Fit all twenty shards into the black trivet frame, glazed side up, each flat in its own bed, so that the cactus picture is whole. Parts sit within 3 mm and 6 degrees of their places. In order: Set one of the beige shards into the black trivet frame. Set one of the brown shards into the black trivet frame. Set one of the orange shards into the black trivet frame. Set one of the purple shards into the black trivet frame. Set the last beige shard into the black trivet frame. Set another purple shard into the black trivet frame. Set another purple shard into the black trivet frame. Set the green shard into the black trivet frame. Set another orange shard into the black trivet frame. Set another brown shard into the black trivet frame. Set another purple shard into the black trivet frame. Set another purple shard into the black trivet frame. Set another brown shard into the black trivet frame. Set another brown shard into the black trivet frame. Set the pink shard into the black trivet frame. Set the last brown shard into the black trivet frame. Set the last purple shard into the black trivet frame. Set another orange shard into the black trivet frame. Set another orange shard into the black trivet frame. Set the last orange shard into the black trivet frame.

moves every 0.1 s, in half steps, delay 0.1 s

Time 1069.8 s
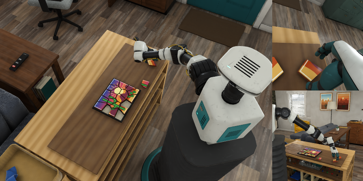C557 R536844537502600501592498539069t515505624i524589626m507589626r490540566l478539559e567761476

hold
hold
R501492494
hold
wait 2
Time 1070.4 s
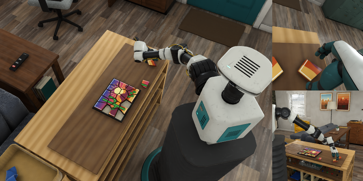C557 R536844536502600501592498539069t515505624i524589626m507589626r490540566l478539559e567760477

R500506498t500505500i500496500m500495500
R500516498
R501524496t500505500i500496500m500495500
R501522496t500505500i500496500m500495500
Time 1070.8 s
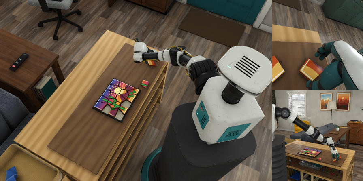C557 R536846537502600500592498539062t515508624i524586626m507585626r490540566l478539559e565763475

R501516494i500495500m500495500
R501506494t500504500m500495500
R501500494t500504500i500495500m500494500
Rt500504500i500495500m500494500
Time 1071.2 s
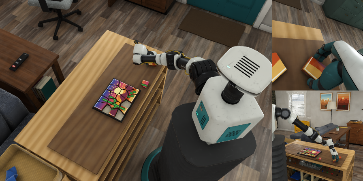C557 R536851537502600500592498539051t515513624i524580626m507579626r490540566l478539559e560766470

Rt500504500i500495500m500494500
Rt500504500i500494500m500497500
Rt500499500i500494500m500500499
Rt500502500i500499500m500498499
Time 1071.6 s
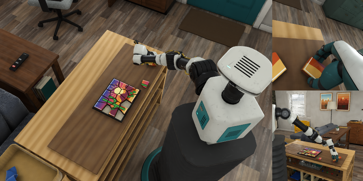C557 R536851537502600501592498539044t515515625i524575626m507574626r490540566l478539559e560767470

Rt500507499i499498499m500495499r500500499
Rt501513499i499497499m500494499r500500497l501500497
Rt501513498i499495499m500494498
Rt501513498i499494499m499493498r500500497
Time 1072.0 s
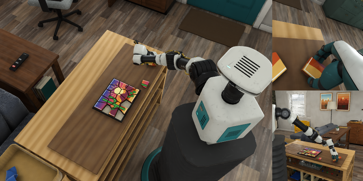C557 R536851537502600501592498539042t515516625i524574625m507574625r490540564l479539558e560767470

R503492496r500500497l501501498
R503486496l501501498
R501474496i500494499r500500497l500500498
R501456496t500512498l500500498
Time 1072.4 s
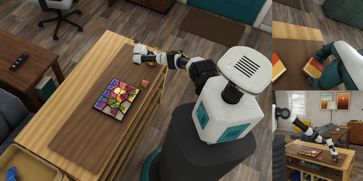C557 R536850537502600501592498539042t515517624i523574625m506573625r490540561l479540555e561766471

R499440492502496500500r500501497l500500498
R490442476500486500500
R481454456500474498500l500501498
R471474434500462498500r499501498
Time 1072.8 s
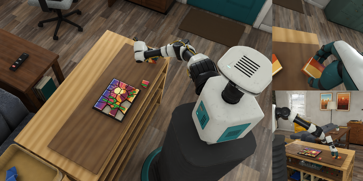C557 R534840534502600502589497546042t515516624i524574625m506573625r490541558l479540553e571755480

R461488418500450498500
R454494409500444498500
R453496407500444498500m500493498r500502499l500501499
R454496409500444498500
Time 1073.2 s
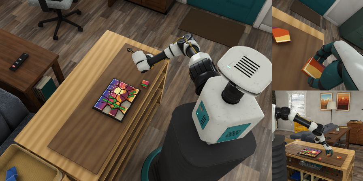C557 R526838517503600504566495575042t515516624i524574625m506573625r490542556l478541551e577750484

R452498409502442498500
R455498407502442498500
R455498407502444498500
R452498409502444500500
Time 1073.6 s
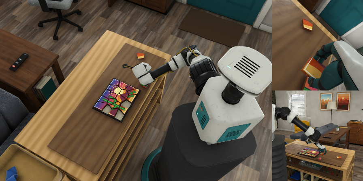C557 R518838500503600506534494594042t515516624i524574625m506573625r490543556l478542550e584762476

R452498409504442501500
R454498409504442501500
R454498409504442501500
R454498409502442500500
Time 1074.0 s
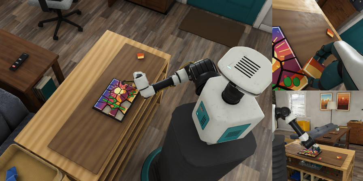C557 R506838478500600509487491599042t515516624i524574625m506573625r490543556l478542550e589777460

R452498409502442502500
R454498411502442502500
R456498411502442502500
R454498409502442502500
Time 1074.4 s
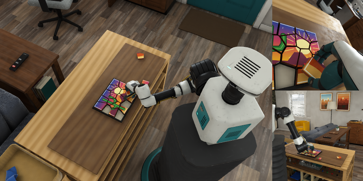C557 R497838459495599509447490584042t515516624i524574625m506573625r490543556l478542550e592786445

R454500409502442502500
R454500411502442502500
R456502413501444504500
R462512425499452504500
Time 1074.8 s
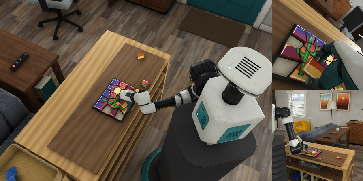C557 R488838442491599509420488559042t515516624i524574625m506573625r490543556l478542550e592791432

R468522438498460502500
R480522460498474500500
R491516480500486502500
R499508492
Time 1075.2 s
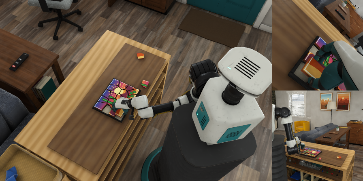C557 R481842429487599506406486533042t515516624i524574625m506573625r490543556l478542550e590794424

hold
R500498498498500500500
hold
hold
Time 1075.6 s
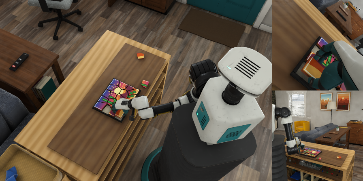C557 R481843428487599505406486531042t515516624i524574625m506573625r490543556l478542550e590794424

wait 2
R498500500
hold
R500500500
hold
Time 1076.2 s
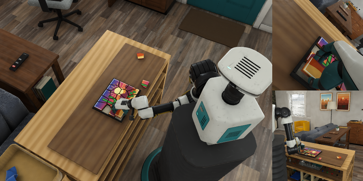C557 R480843429487599505406486531042t515516624i524574625m506573625r490543556l478542550e590794424

hold
hold
R499500496
R499502496502500498500
R499508496
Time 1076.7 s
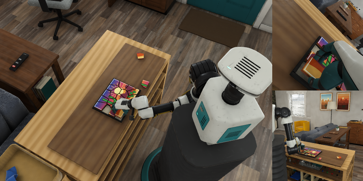C557 R481843429487599505406486531042t515516624i524574625m506573625r490543556l478542550e590794424

R499512496
R499514496
R498512498
R500510498
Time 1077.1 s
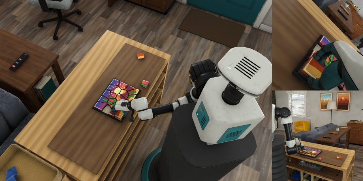C557 R480846428488599506406486531042t515516624i524574625m506573625r490543556l478542550e589794423

R500504498
hold
hold
Rt500509499i499496500m500494499
Rt500503500i500499500m500498500
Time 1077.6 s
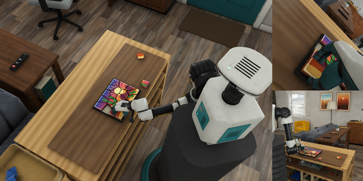C557 R481848428487599506406486531042t515516624i524574625m506573625r490543556l478542550e589794422

Rt500499500i500501500m500501500
Rt500497500i500503500m500503500
R498490498t500495500i500505500m500505500
R500482498t500484500i500517500m500518500r500498504l500498504
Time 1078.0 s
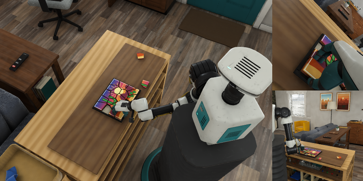C557 R481848428487599506406486531045t515515624i524575626m506574626r490543556l478542550e589794422

R500468502500502500500t500487500i500516500l500499503
R503458507r500498507l501498505
R508464526500508500500r500500504l501499502
R514478549500516498500r500500502l500500502
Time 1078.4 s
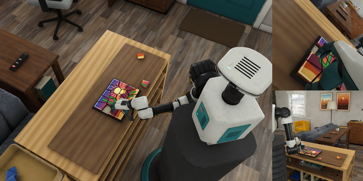C557 R481842429487599506406486532076t515501625i524592626m506592626r490541560l478540554e589794424

R520488574500524498500r500500502l500500502
R526494596500530498500
R531498607499532496500t500501500r500500502
R530498609498534498500r500500502l500500502
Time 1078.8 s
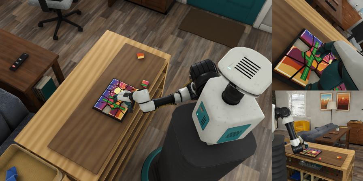C557 R485839444489599507413487547078t515500624i524593626m506593626r490541564l478540557e591789438

R530498611498534498500
R532498611498534498500
R530496611498534498500l501500501
R532496611498536498500
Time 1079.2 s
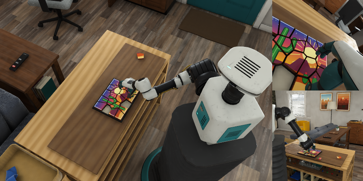C557 R492839469493599507427490567077t515501624i524593626m506593626r490541566l478540559e592777460

R532496611498536498500
R530496611498534498500
R530496611498534498500
R530496611498534498500
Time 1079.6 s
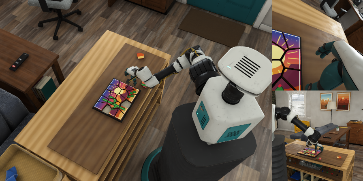C557 R499839493496600506447493584077t515501624i524593626m506593626r490541566l479539559e588760476

R530496611498536498500
R530496611498534500500
R532496613498534500500
R532494611498534498500
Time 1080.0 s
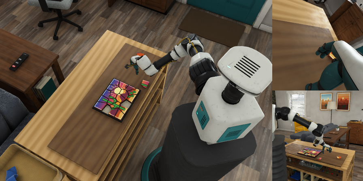C557 R506840517498600505470495595077t515501624i524593626m506593626r490541566l479539559e582748484

R532494609498534498500
R531498607498534500500
R529508594500530500500
R522518573500522500500
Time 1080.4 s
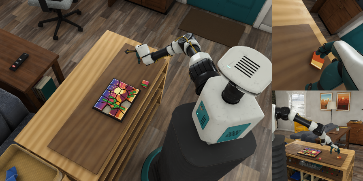C557 R512840542500600502495498600077t515501624i524593626m506593626r490541566l479539559e577750484

R515520543500514500500
R508514515500508500500
R504506501
hold
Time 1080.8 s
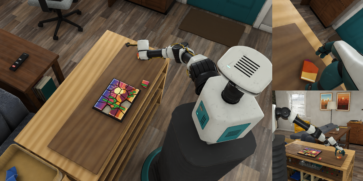C557 R516843553500600501507499600077t515501624i524593626m506593626r490541566l479539559e569760477

hold
hold
hold
hold
R499492494
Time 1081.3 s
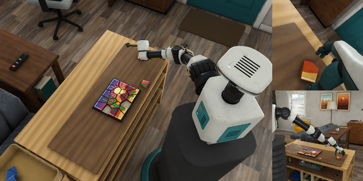C557 R516844554500600502507498600077t515501624i524593626m506593626r490541566l479539559e569760477

hold
R501492494
hold
hold
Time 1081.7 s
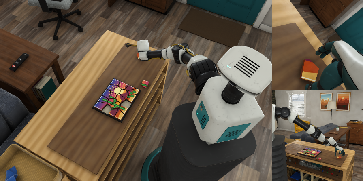C557 R516844553500600502507498600077t515501624i524593626m506593626r490541566l479539559e569760477

R500506498t500505500i500496500m500495500
R500516498
R501524494t500505500i500496500m500495500
R501522494t500505500i500496500m500495500
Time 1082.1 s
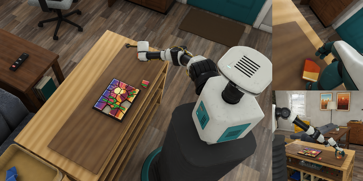C557 R516846554500600501507499600070t515504624i524590626m506589626r490541566l479539559e567762475

R499516494i500496500m500495500
R501508494t500504500i500496500m500495500
R501500496502500498500t500504500i500496500m500495500
Rt500504500i500496500m500495500
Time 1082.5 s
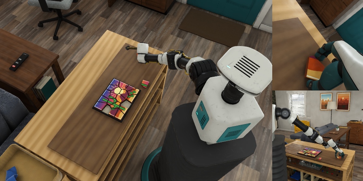C557 R516851553500600502507499600060t515509624i524585626m506583626r490541566l479539559e562766471

Rt500504500i500496500m500495500
Rt500504500i500495500m500494500
R503494494t500504500i500495500m500494500
Rt500499500i500500499m500499500
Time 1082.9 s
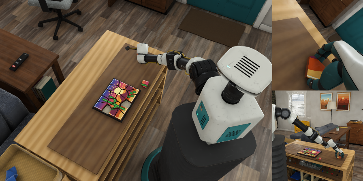C557 R516851553501600502507498600051t515513624i524581626m506577626r490541566l479539559e560767470

Rt500505500i500499500m500499499
Rt500510499i500497500m500497499r500500497l500500498
Rt501513499i500495500m500495499
Rm500494498r500500497l501500497
Rt501512498i499493499m500493498r500500497
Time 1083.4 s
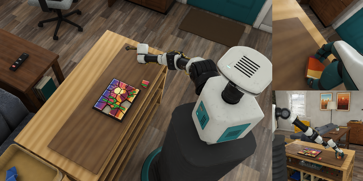C557 R516851553500600502507498600049t515514624i524580626m506576626r490541564l479540558e561767470

Rl501500498
Rr500500497l500500498
Rl500500498
R503492494r500500497l500500498
R503490494
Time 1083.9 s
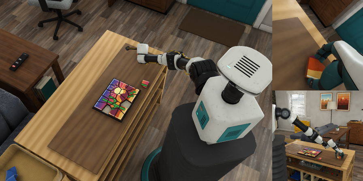C557 R516851553500600502507498600048t515514624i523579625m506576625r490541560l479540555e561767470

Rr500501498l500501498
R501492496
hold
Rr499501499l500501499
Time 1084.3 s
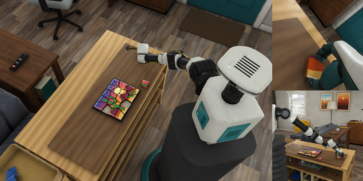C557 R516851554500600502507498600048t515514624i523579625m506576625r490541557l479541552e562766471

R501490494
R501482496
R503464496r500501499
R501444492
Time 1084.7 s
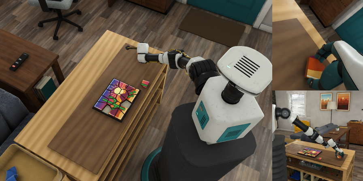C557 R516849553501600502507498600048t515514624i523579625m506576625r490542557l478541551e563766472

R497438479500494500500
R491446458500488500500
R484464428502482500500
R478482401502476500500
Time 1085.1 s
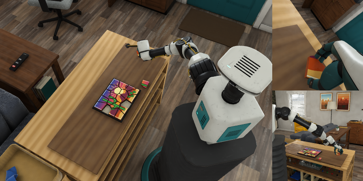C557 R515839548500600503501497600048t515514624i523579625m506575625r490543556l478541551e575753482

R475492386502472500500
R472494380502470500500
R472496378502468500500
R472498378502468500500
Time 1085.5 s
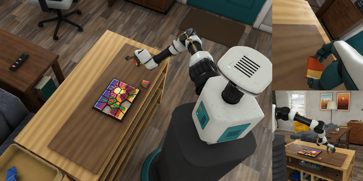C557 R509838524499600506481494598048t515514624i523579625m506575625r490543556l478541551e580743487

R472498380502468500500
R470496379502468500500
R470496379502468500500
R472498380502470502500
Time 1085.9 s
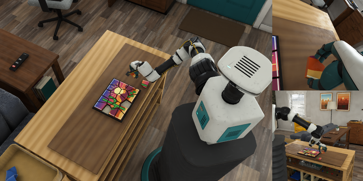C557 R504838501498600508461492592048t515514624i523579625m506575625r490543556l478541551e586753481

R472500378502470502500
R472498380504468503500
R470498379504468503500
R472500380502468502500
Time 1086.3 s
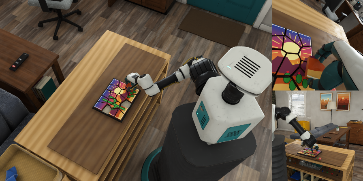C557 R498838473494599509439489578048t515514624i523579625m506575625r490543556l478541551e593772465

R474506390502470502500
R477516407502476502500
R483520434500482500500
R490516462500490500500
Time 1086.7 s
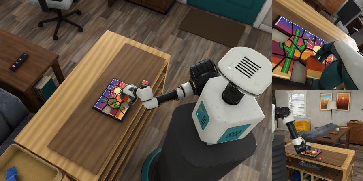C557 R492840451491599509425487565048t515514624i523579625m506575625r490543556l478541551e595787442

R497510483500496500500
hold
hold
hold
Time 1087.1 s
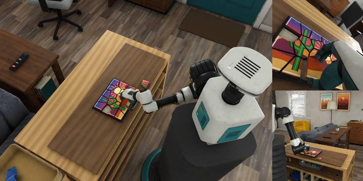C557 R492842448491599509423487562048t515514624i523579625m506575625r490543556l478541551e595789437

hold
R498498498
R498500500
R498502502
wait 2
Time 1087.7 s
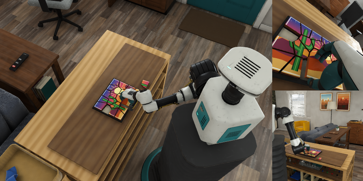C557 R491843448491599509423487563048t515514624i523579625m506575625r490543556l478541551e595789437

hold
R498500498
R498502498
R498508498
R498514498
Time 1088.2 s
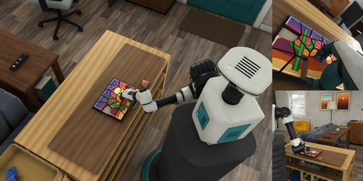C557 R491844449491599509423487563048t515514624i523579625m506575625r490543556l478541551e594789437

R498516498
R498514498
R499510496500498502500
R500506498
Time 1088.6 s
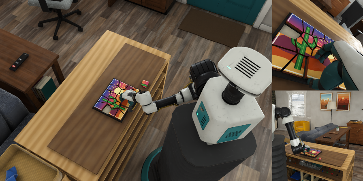C557 R491847448491599509423487562048t515514624i523579625m506575625r490543556l478541551e594790435

R500502498500500500500
hold
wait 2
Rt500506500i500497500m500497500
Rt499500500i500499500m500499500
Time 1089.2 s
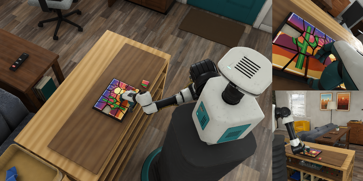C557 R491848448490599509423487562048t515514624i523579625m506575625r490543556l478541551e594790435

Rt500498500i500502500m500502500
Rt500496500i500504500m500504500
R500490498t500491500i500511500m500514500r500499502l500499501
R500480500t500489500i500512500m500519499r500497503l500499504
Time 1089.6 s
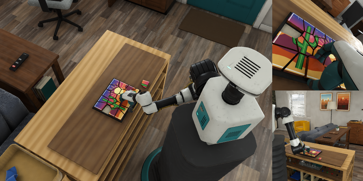C557 R491848448490599509423487562052t515511624i524581625m506577625r490543556l478541551e594790435

R500466500t500492500i500508500m500512500r500498506l500499503
R504458503500504500500m500504500r500499504l501499505
R510464512500514498500m500499500r500500503l501499504
R518478523498524498500r500500502l501499504
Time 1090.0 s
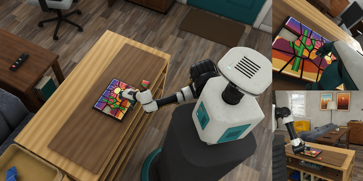C557 R491843449490599508423487562076t515502624i524592625m506594625r490540561l478540555e595789438

R530490540498536498500r500500502l500500502
R540494551496546497500t500501500r500500502
R545496558496552497500r500500502l500500501
R545498558496554497500r500500502
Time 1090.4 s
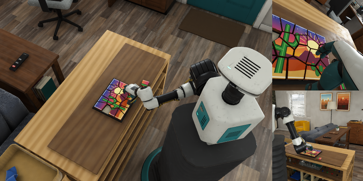C557 R498839457494599508441489580076t515501624i524592625m506592625r490540564l478539559e595787443

R545498560496556497500
R547498561496556497500
R547498561496556497500
R547498559496554497500
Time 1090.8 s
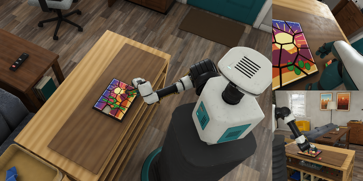C557 R507839468497600507473493596075t515502624i524592625m506592625r490540566l478539560e594781453

R547498559496554497500
R545500558496552499500
R538510551496546499500
R530518540498538500500
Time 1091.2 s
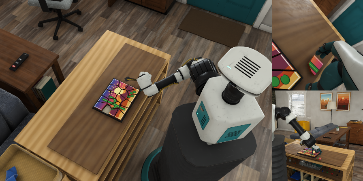C557 R517840481500600504512496599075t515502624i524592625m506592625r490540566l479539560e592772466

R520518524498524500500
R510512512500512500500
R504506503
hold
